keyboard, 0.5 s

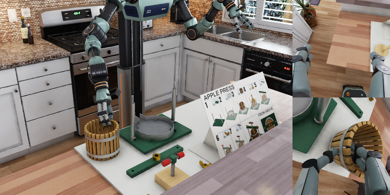R -159 636 1130, 22 79 -58, -30 -51 -81, 16, tips 0 -16 146, 12 18 147, -12 18 146. L 586 381 1803, 51 74 -44, -68 3 -73, 126, tips 0 75 145, 12 -74 147, -12 -74 147. Base. Camera 746, 0 42 91, 100 0 0

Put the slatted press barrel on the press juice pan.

R> x16 thumb 0 19 -10 index 0 -9 -5 middle 0 -14 -6
